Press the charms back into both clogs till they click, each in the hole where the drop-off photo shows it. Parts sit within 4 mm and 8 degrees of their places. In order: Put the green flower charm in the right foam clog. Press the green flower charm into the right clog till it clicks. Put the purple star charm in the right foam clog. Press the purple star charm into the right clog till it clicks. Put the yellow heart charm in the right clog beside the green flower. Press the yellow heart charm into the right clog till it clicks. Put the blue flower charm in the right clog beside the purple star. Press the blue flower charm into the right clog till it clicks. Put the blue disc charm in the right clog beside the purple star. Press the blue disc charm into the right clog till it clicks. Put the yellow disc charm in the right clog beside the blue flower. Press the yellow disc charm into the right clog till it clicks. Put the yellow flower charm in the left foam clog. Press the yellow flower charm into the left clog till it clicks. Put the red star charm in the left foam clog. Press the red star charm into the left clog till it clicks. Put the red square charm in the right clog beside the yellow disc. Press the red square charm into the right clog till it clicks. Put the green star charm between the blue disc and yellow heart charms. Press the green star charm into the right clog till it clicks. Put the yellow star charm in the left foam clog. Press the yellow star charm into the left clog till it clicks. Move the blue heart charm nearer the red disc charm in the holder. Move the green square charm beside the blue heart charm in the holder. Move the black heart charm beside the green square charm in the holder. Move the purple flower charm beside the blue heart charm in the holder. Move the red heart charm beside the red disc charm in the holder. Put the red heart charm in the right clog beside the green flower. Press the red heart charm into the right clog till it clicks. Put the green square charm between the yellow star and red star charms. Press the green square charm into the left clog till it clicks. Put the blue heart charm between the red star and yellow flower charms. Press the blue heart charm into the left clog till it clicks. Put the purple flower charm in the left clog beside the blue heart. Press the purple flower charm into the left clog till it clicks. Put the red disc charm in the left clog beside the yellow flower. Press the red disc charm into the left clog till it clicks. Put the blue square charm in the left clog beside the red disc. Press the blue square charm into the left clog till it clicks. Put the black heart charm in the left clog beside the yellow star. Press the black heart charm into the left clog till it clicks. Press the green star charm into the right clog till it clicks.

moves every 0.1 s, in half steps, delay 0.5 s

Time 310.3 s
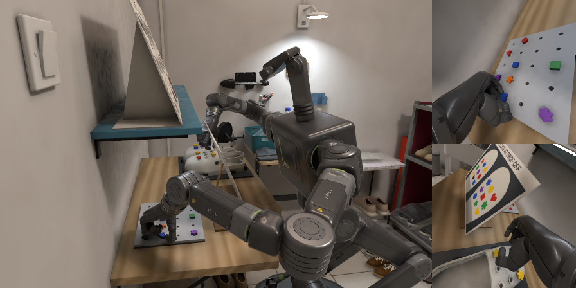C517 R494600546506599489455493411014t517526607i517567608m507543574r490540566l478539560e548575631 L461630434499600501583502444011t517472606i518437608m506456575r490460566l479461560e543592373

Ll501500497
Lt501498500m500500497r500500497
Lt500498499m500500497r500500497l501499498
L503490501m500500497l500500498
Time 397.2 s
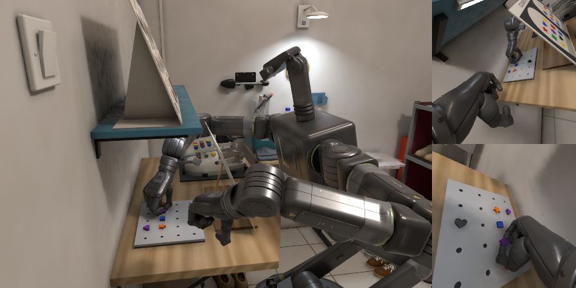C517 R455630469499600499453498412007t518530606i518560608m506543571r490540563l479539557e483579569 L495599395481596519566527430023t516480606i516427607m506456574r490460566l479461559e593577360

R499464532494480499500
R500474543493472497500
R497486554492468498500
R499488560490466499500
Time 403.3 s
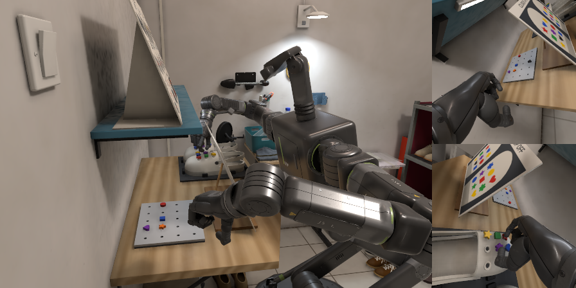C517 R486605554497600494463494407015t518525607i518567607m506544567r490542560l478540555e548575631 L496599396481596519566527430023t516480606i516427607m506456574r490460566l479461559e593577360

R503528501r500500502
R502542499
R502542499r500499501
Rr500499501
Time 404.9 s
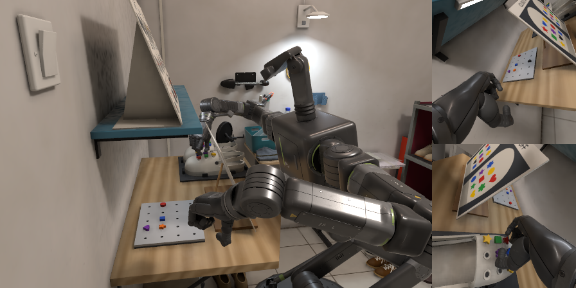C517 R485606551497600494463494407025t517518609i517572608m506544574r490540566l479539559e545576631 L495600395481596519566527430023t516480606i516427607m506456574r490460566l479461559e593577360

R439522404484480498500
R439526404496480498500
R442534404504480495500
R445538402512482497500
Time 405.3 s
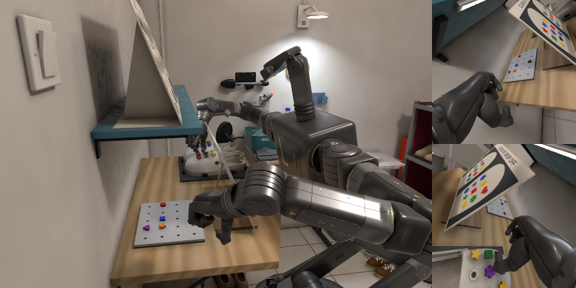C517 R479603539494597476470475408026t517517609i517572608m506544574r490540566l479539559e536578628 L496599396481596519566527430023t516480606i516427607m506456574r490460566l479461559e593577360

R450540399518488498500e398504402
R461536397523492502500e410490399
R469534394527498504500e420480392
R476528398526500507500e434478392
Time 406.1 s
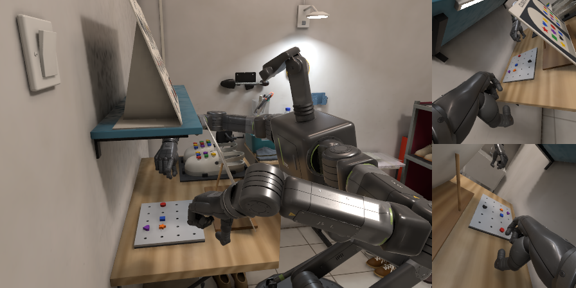C517 R457616499504598480491481402022t517521606i517572608m506544574r490540566l479539559e494581595 L495599396481596519566527430023t516480606i516427607m506456574r490460566l479461559e593578360

hold
hold
hold
R501498502
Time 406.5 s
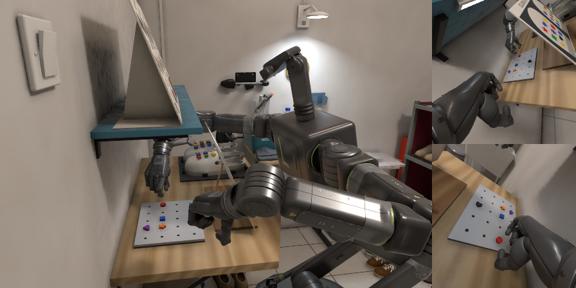C517 R454621484501600495490495401022t517521606i517572608m506544574r490540566l479539559e486578580 L496599395481596519566527430023t516480606i516427607m506456574r490460566l479461559e593577360

hold
hold
hold
hold
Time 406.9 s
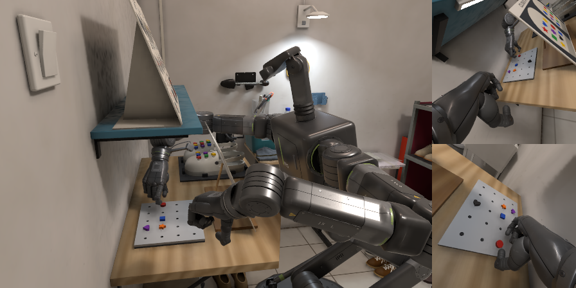C517 R453624480500600498489498401022t517521606i517572608m506544574r490540566l479539559e485578576 L495599396481596519566527430023t516480606i516427607m506456574r490460566l479461559e593577360

hold
hold
R502498503
hold
R502498503
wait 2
R502516503t500502500i501495500
R502532503
R504530502i500495500
R503514501t500503500i500495500
R501504502t500503500i500495500
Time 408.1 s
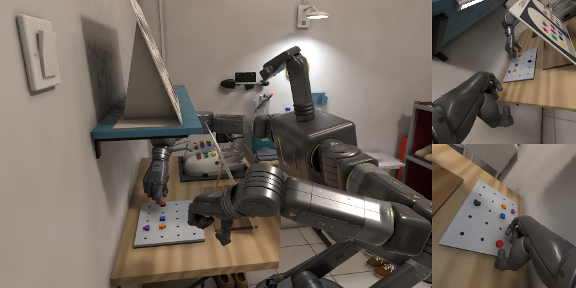C517 R453624481500600498489498401022t517521606i517572608m506544574r490540566l479539559e485578577 L495599395481596519566527430023t516480606i516427607m506456574r490460566l479461559e593577360

R501500502t501504500i501495500
Rt501504500i501495500
Rt501504500i501495500
Rt500504500i499500500
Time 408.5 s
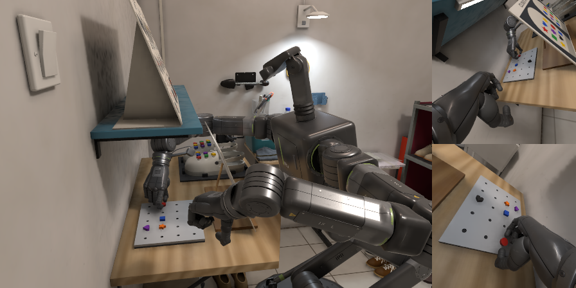C517 R453629481500600498489498401017t517523606i517567608m506544574r490540566l479539559e485580577 L495599395481596519566527430023t516480606i516427607m506456574r490460566l479461559e593577360

Rt500504500
Rt500500499i500498499
Rt500501499i501495499m500500497r500500497l500500498
R501500502t500500499i501495498l501500497
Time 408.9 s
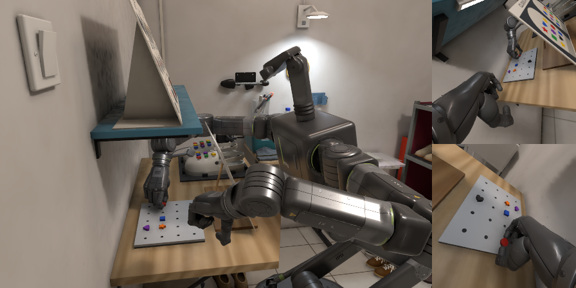C517 R453630481500600498489498401010t518528606i518562608m506544574r490540566l479539559e485581577 L495599395481596519566527430023t516480606i516427607m506456574r490460566l479461559e593577360

Rt500502500m500500497r500500497
Rt500502499m500500497r500500497l501501498
R502498503i500496499m500500497l500501498
R501492502m500500497r500501498
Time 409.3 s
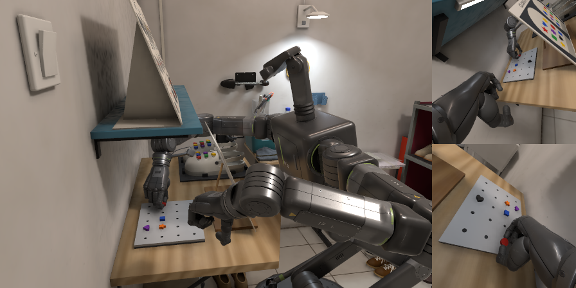C517 R453630481500600498489498401008t518529606i518561608m506544573r490540565l479539559e485581577 L495599395481596519566527430023t516480606i516427607m506456574r490460566l479461559e593577360

R502482503m500500497r500501498l500501498
R502466511498500501500
R502456525494500499500e509482525
R505456554486500497500
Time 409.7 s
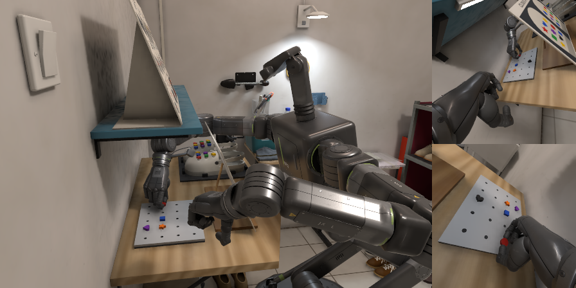C517 R453630481500600498489498401007t518530606i518561608m506544569r490540561l479540555e485581577 L495599395481596519566527430023t516480606i516427607m506456574r490460566l479461559e593577360

R508464581478500495500
R515470603475502495500
R522472610476504497500
R531468609478510500500e580506608
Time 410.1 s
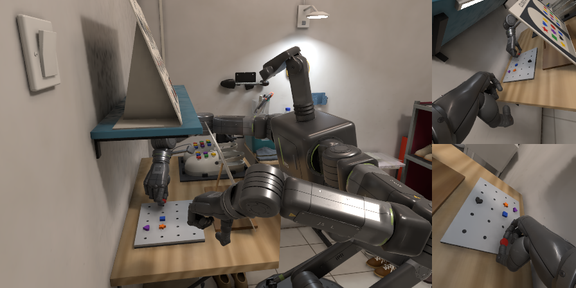C517 R453624483500600497489497401007t518530606i518561608m507544566r491541560l479541554e486578579 L495599395481596519566527430023t516480606i516427607m506456574r490460566l479461559e593577360

R541464602482518502500e592494604
R548458598488526503500
R553456595495532503500
R553458587501534504500
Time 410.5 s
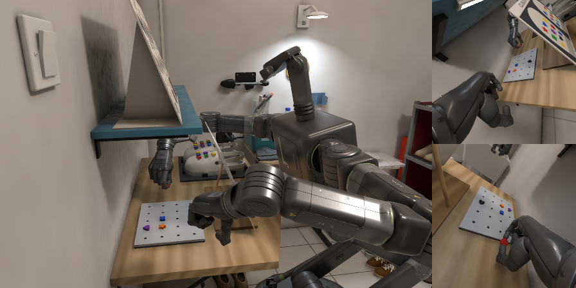C517 R456618500502598482488482402007t518530606i518561608m507544566r491541560l479541554e496582598 L495599396481596519566527430023t516480606i516427607m506456574r490460566l479461559e593577360

R552460583507536503500
R548464581511536498500
R544468581514534496500
R538474583514534493500
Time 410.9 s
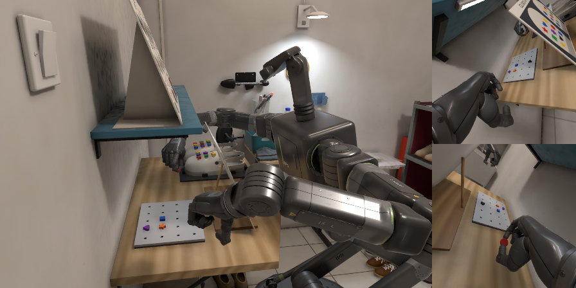C517 R464610520496596473473473408007t518530606i518561608m507544566r491541560l479541554e516580618 L496599396481596519566527430023t516480606i516427607m506456574r490460566l479461559e593577360

R536478584516534492500
R534482585515532490500
R533486583514530488500
R529492574511526488500e552508509
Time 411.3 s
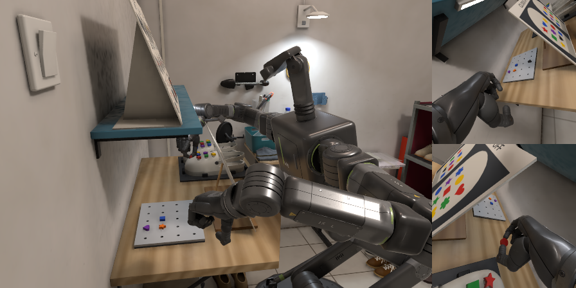C517 R473604535490597479453477415007t518530606i518561608m507544566r491541560l479541554e532577626 L495599396481596519566527430023t516480606i516427607m506456574r490460566l479461559e593577360

R525496563511524488500
R519504547509518492500
R512508533506512494500
R507508517
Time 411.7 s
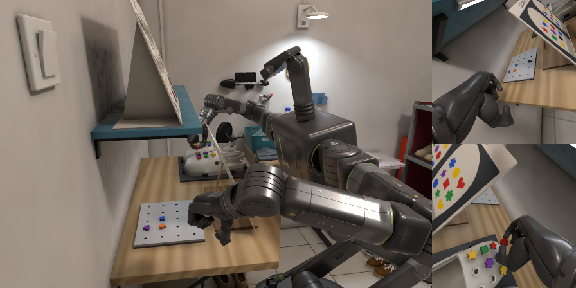C517 R481600554492599492432489428007t518530606i518561608m507544566r491541560l479541554e550576632 L495599396481596519566527430023t516480606i516427607m506456574r490460566l479461559e593577360

R504502507502502499500
hold
R500498500t499500500i501495498r499501499
hold
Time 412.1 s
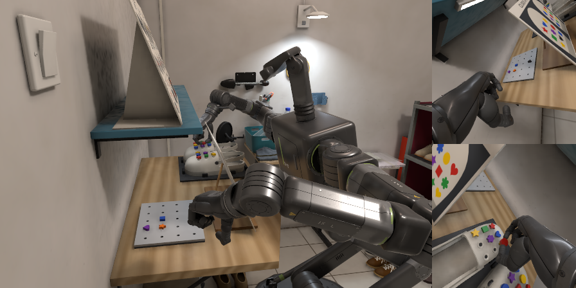C517 R485600564497600498423497437007t518530606i518561608m507544566r491541560l479541554e556577632 L495599396481596519566527430023t516480606i516427607m506456574r490460566l479461559e593578360

hold
hold
hold
hold
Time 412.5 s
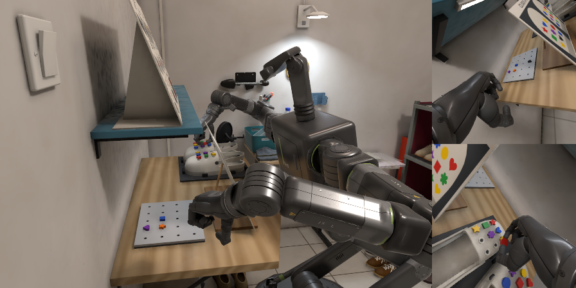C517 R486601566498600499422498438007t518530606i518561608m507544566r491541559l479541554e558577632 L495599396481596519566527430023t516480606i516427607m506456574r490460566l479461559e593577360

hold
hold
R501498497
hold
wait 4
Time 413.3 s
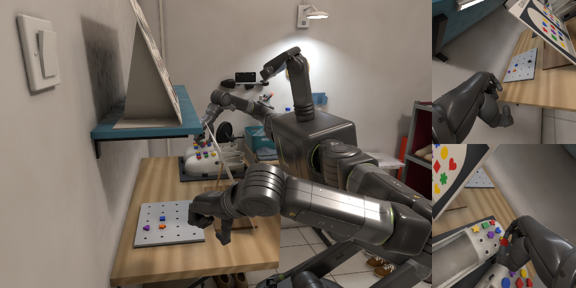C517 R485601566498600499422498438007t517529607i518560608m507544566r490542559l479541553e558577632 L495599396481596519566527430023t516480606i516427607m506456574r490460566l479461559e593577360

hold
R503520501
R504538499
R506540501
R503526501
R501516502
R500510500
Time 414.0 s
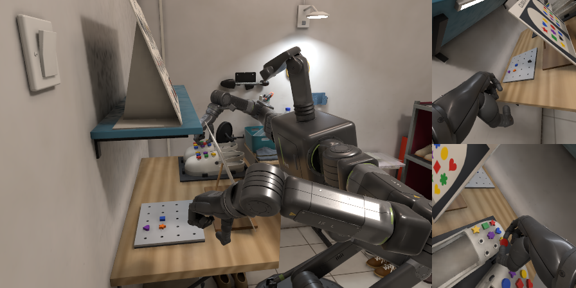C517 R485601565498600499422498438007t517529607i518560608m507544566r490542559l479541553e558577632 L495599396481596519566527430023t516480606i516427607m506456574r490460566l479461559e593577360

hold
hold
hold
R502502499i500498499
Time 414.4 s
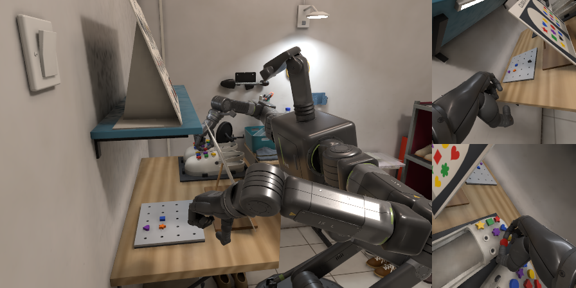C517 R486608565498600499422498438007t517529607i518560608m507544566r490542559l479541553e561577633 L496599396481596519566527430023t516480606i516427607m506456574r490460566l479461559e593577360

R502504499t500500499i500499500
Rt500499500i500501500
R500500500t500498500i500502500
R500484500498500501500t500497501i500503500
R499470498495500503500t500496500i500503500
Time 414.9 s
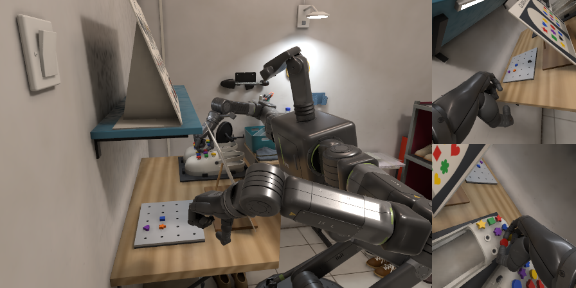C517 R486609565498600499422498438007t517529607i518560608m507544566r490542559l479541553e561577633 L496599396481596519566527430023t516480606i516427607m506456574r490460566l479461559e593577360

R487472487494500506500t500496500i500504500
R476486478496500505500t500499500i499505500m500500504r500500502l500500502
R480498480498500504500t500501500m500500506r500500503
R489502490t500502500m500500506r500500504l501498503
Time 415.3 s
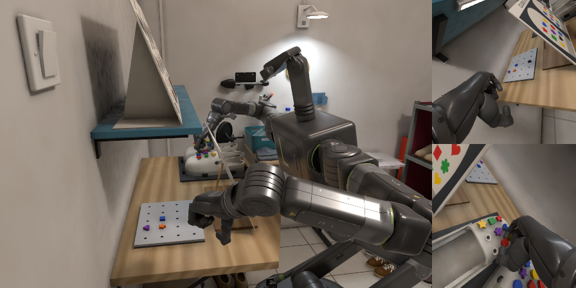C517 R486610565498600499422498438010t517528606i518562608m507544566r490542559l479541553e561577633 L496599396481596519566527430023t516480606i516427607m506456574r490460566l479461559e593578360

R499506498m500500504l501498503
R503506501r500500502l500498503
R503510501r500500502l500500502
R501516502m500500501l500500502
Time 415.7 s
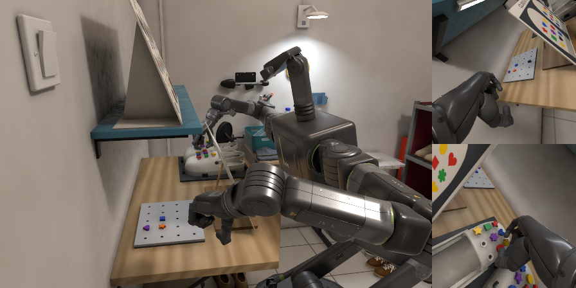C517 R483605562495600496422494438016t517524607i518567608m507544568r490541560l478541554e557577632 L496599396481596519566527430023t516480606i516427607m506456574r490460566l479461559e593577360

R501530502
R501544502r500499501
R500542500
Rr500499501
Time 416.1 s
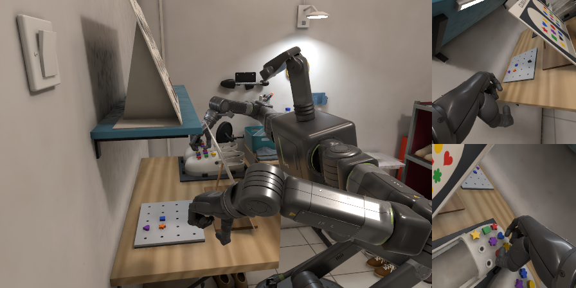C517 R482607561495600496422493438015t517526607i517568608m507544573r490541564l479539558e557576632 L495599396481596519566527430023t516480606i516427607m506456574r490460566l479461559e593577360

R494538499t502496506
hold
R494536499497498499500t502495507
Rt503495508
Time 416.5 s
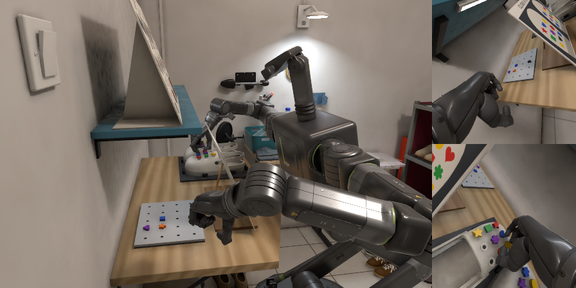C517 R483609562493600496422493438012t516529602i517568608m507544574r490541565l478539560e559576633 L496599396481596519566527430023t516480606i516427607m506456574r490460566l479461559e593577360

Rt503494508
R494526499t503492509
R496504498t503491510
R495486492496496501500
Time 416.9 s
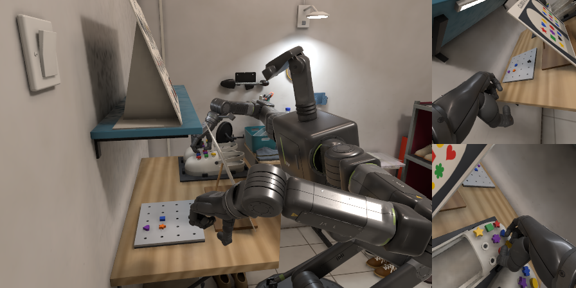C517 R483609562495600497421494438012t516529601i517568608m507544574r490540566l479539560e558576632 L496599396481596519566527430023t516480606i516427607m506456574r490460566l479461559e592578360

R493474483492492503500t503492508
R490470463490484507500
R483474442488476510500t500501499
R476486423485468510500t498505495
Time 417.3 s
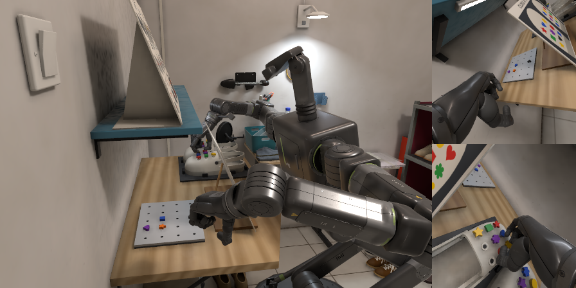C517 R483608562495600497422494438013t516528602i517568608m507544574r490540566l479539560e557576632 L496599396481596519566527430023t516480606i516427607m506456574r490460566l479461559e592578360

R471498419484464508500t498506494
R470508417484464505500
R471516419486464504500
R471522419485462503500e418504470
